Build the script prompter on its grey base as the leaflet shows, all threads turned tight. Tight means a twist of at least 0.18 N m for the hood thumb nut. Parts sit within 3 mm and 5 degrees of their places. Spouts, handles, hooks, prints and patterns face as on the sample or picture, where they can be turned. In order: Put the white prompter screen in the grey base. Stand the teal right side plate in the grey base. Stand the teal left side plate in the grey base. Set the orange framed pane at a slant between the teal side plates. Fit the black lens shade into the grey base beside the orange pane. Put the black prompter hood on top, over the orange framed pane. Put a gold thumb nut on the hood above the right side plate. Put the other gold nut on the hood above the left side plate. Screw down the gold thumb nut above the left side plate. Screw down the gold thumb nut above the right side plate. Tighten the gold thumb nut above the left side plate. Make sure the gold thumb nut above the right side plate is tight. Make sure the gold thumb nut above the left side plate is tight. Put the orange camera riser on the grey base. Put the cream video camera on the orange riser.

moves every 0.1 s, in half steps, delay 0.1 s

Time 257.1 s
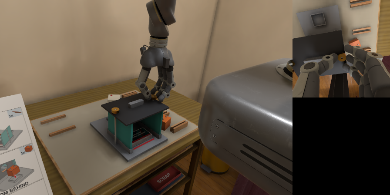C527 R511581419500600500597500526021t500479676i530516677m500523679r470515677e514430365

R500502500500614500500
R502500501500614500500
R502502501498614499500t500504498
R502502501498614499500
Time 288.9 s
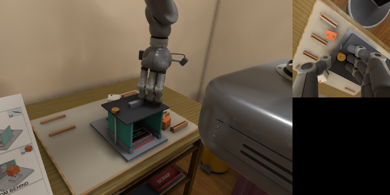C527 R512581420500600500470500405030t500473676i530524678m500526678r470524678e487448349

R498460499500426500500m500499500
R498466499500406500500
R497478498500396500500
R492490494500392500500
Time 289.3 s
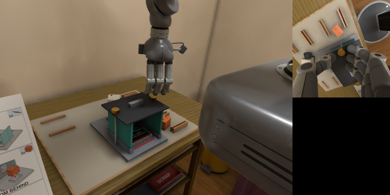C527 R511574419499600500529500404029t500473675i530524678m500525678r470524678e495438350

R490496490500390500500
R487500488500392500500
R485500486500392500500
R482500484500392500500
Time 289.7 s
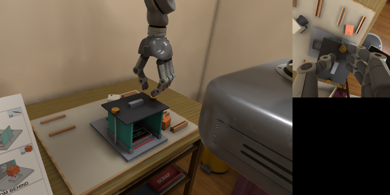C527 R508573417500600500595500468029t500473675i530524678m500525678r470524678e506428354

R480500483500392500500
R479498481500392500500
R477498480500394500500
R477500477500394500500
